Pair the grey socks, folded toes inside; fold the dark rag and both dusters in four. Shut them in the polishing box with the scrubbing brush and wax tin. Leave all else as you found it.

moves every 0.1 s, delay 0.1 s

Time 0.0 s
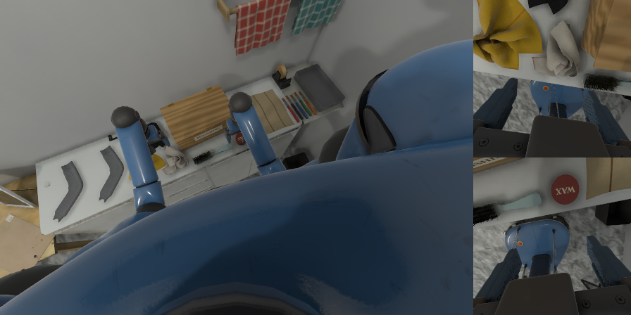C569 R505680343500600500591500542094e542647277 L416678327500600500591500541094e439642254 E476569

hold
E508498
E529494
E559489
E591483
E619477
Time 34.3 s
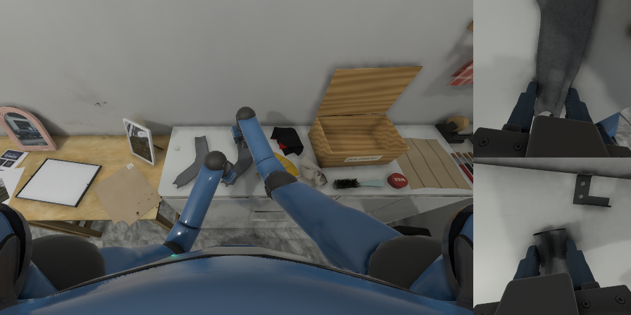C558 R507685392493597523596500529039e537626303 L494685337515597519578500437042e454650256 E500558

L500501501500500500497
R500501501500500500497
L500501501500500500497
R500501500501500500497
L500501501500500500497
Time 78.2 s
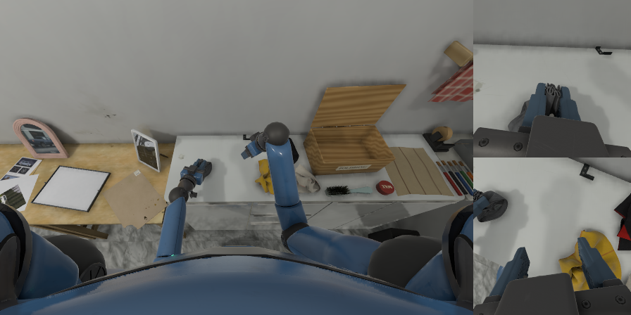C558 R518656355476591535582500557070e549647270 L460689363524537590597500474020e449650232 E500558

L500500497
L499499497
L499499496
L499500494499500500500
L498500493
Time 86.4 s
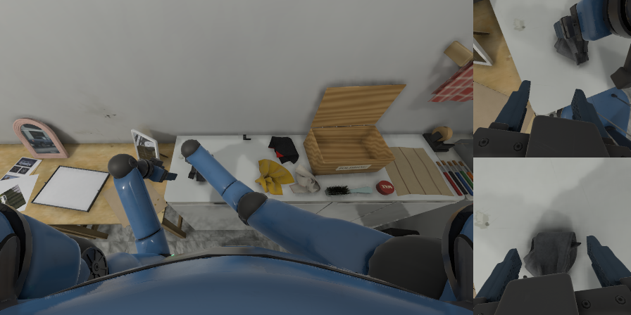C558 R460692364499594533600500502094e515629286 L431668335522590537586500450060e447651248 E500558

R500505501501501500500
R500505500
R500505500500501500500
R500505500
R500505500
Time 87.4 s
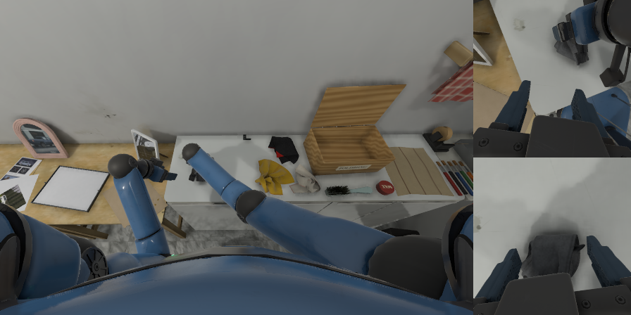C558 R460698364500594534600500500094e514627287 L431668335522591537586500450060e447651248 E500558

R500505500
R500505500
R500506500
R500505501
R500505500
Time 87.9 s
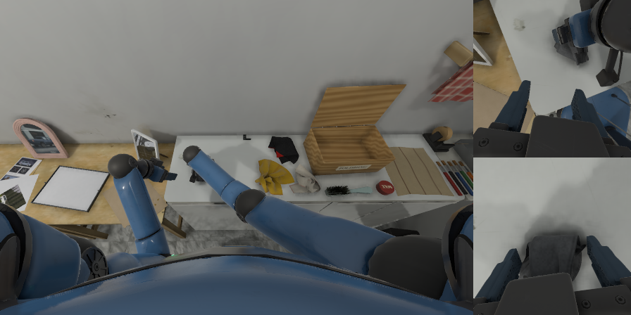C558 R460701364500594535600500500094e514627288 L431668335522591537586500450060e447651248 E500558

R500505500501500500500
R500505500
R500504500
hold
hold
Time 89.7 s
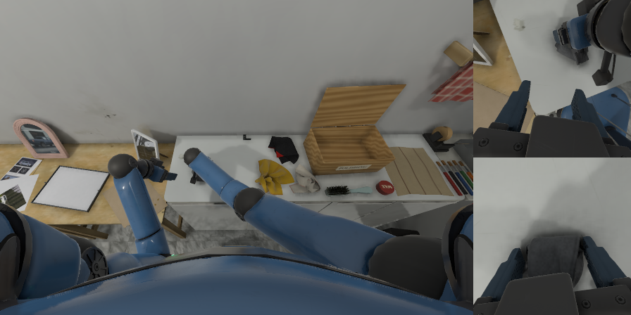C558 R459704365500593536600500500084e513626289 L431667335522590537586500450060e446651248 E500558

R501501500500500500497
hold
R501501500500500499497
hold
R500501500500500500497
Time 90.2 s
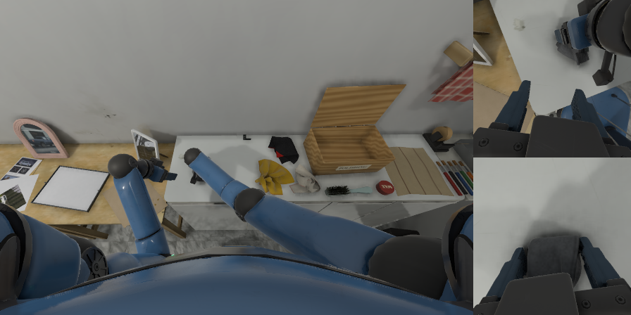C558 R459704365500593536600501500076e513626289 L431667335522590537586500450060e446651248 E500558

hold
R501501500500500499497
hold
R501501499499500499497
hold
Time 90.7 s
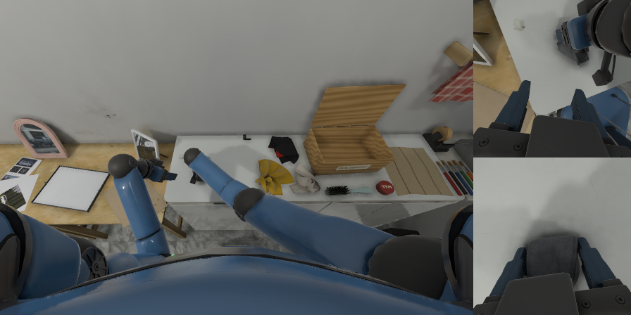C558 R459704365500593536600500500070e513626289 L431667335522590537586500450060e446651248 E500558

R501501500500500500497
hold
R501501500500500500497
hold
R501501500500500499497
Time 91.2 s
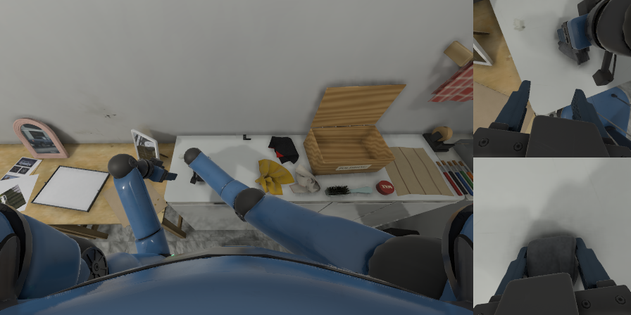C558 R459704364499594535600501500061e513626289 L431667335522590537586500450060e447651248 E500558

hold
R500501500500500499497
hold
R501501500500500500497
hold
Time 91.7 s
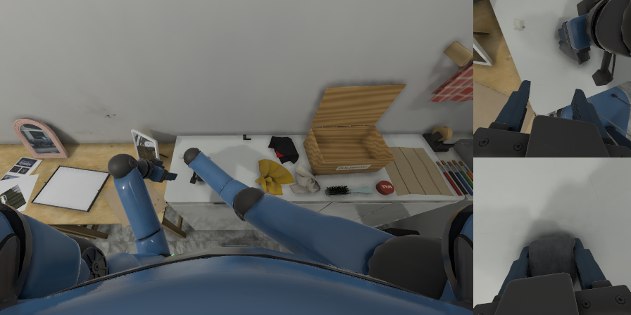C558 R459704365500593535600500500055e513626289 L431667335522590537586500450060e447651248 E500558

R501501500500500500497
hold
R501501499500500499497
hold
R500501500500500500497
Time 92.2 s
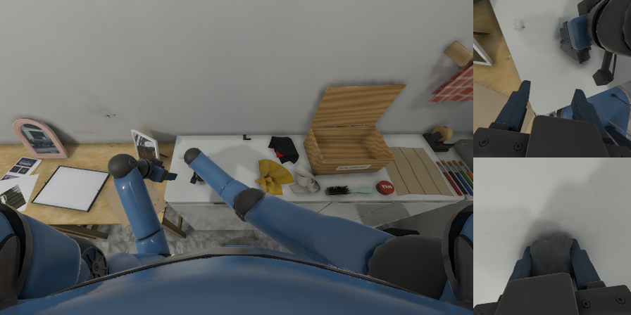C558 R459704364500593536600501500047e513626289 L431667335522590537586500450060e447651248 E500558

hold
R501501500500500499497
hold
R500501500500500500497
hold
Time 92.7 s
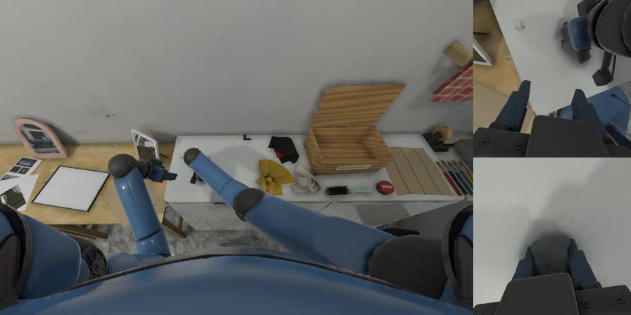C558 R459704365500593536600500500042e513626289 L431667335522590537586500450060e446651248 E500558

R501501500500500500497
hold
R501501500500500499497
hold
hold
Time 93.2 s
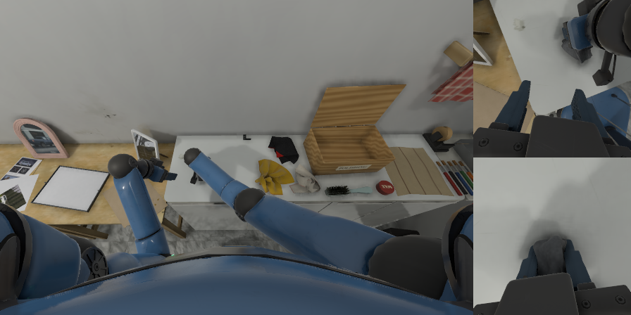C558 R459704365500593536600500500034e513626289 L431667335522590537586500450060e446651248 E500558

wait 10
R500501499499500500497
R500501499499500500496
R501501500500500500508
hold
hold
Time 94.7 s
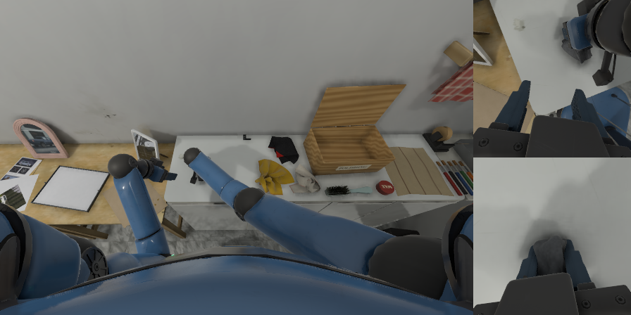C558 R459704364500594535600500500034e513626289 L431667335522590537586500450060e447651248 E500558

R500501500500500500497
hold
hold
hold
hold
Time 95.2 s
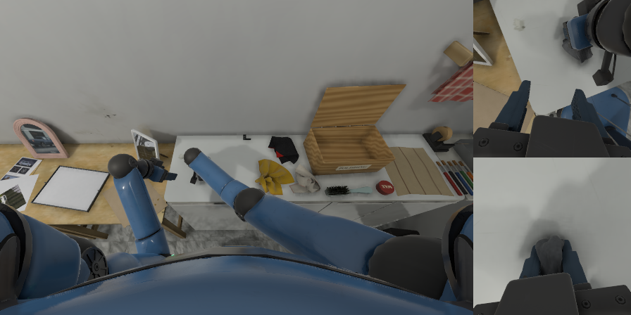C558 R459704364499593535600501500028e513626289 L431667335522590537586500450060e447651248 E500558

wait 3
R501497500
R501493500499500499500
R501488500
R500483501499500500500
R501482500
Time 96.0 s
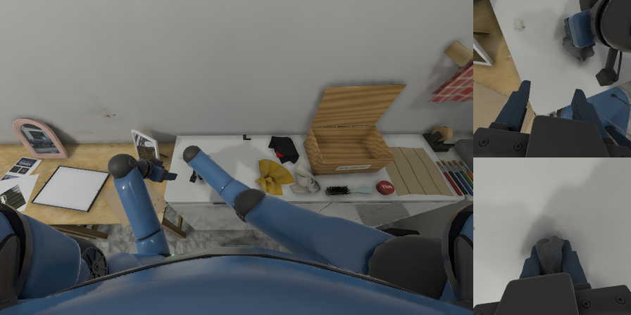C558 R460700364500594534600500500028e513627288 L431668335522591537586500450060e447651248 E500558

R501482500499500500500
R501486499
R501491500499500500500
R500496500
hold
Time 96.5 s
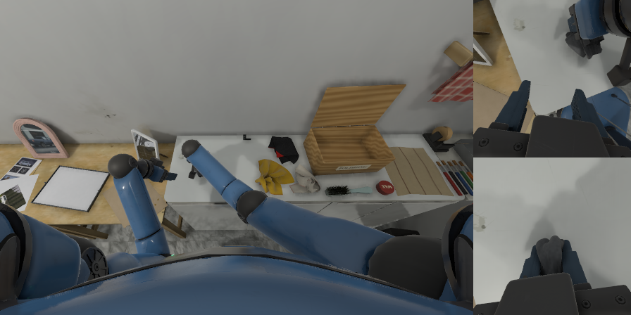C558 R460693364500595533600500500028e515628287 L431667335522590537586500450060e447651248 E500558

R500499500
hold
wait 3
R503493500
R507485500499500500500
R513477500
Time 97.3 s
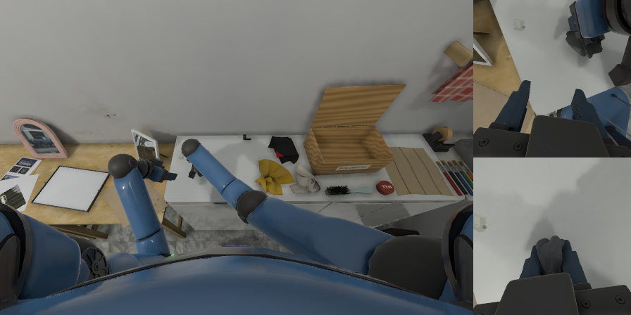C558 R461691364500595533600500500028e515628287 L431668335522591537586500450060e447651248 E500558

R519471501499501500500
R523470501
R526471502498500499500
R528475502
R530476503499500500500
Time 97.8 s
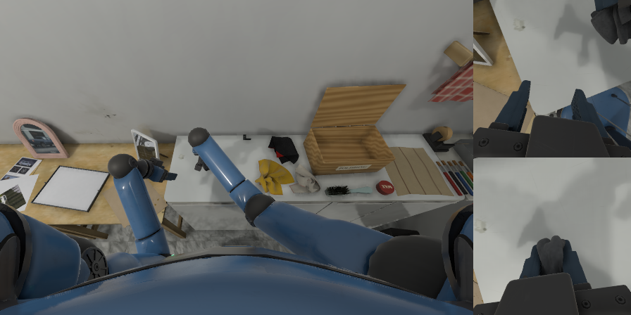C558 R471677365500595530600500499028e521632286 L431667335522590537586500450060e446651248 E500558

R532479503
R533481503
R534483504
R535485505
R535487505
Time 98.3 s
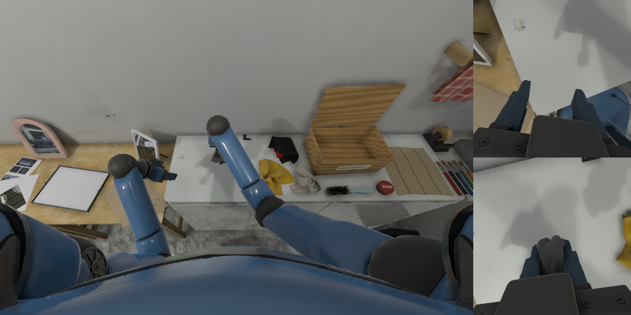C558 R489665367500595530600500500028e529636286 L431667335522590537586500450060e446651248 E500558

R536488504
R536489505
R537489505
R537491505
R537492505501500500500
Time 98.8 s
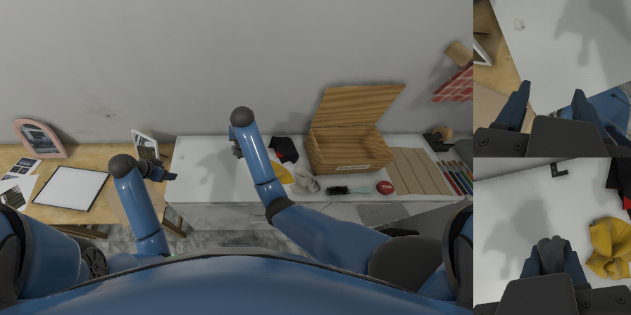C558 R509659369500596530600500500028e538638286 L431668335522590537586500450060e447651248 E500558

R538494505
R538495505
R538496505
R538498505
R538498505500500499500
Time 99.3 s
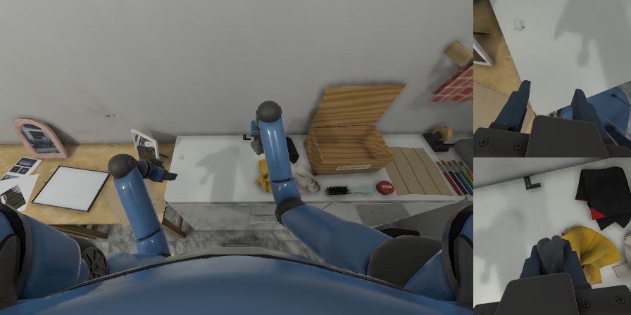C558 R530656372500595531600500500028e546639287 L431667335522590537586500450060e447651248 E500558

R537498505
R538498505499499500500
R538498504
R538499504
R538499505500499499500
